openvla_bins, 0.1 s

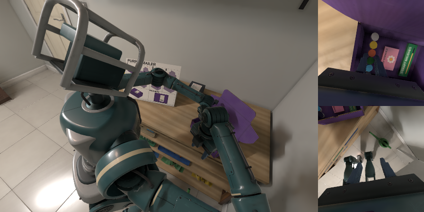R 164 180 581, -3 70 71, 46 64 -61, 52. L 300 104 912, 22 60 77, 42 66 -63, 21. Base. Camera 776, 3 -71 -71

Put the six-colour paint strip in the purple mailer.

128 128 128 128 128 128 121 128 134 134 128 128 128 41 128 128 128
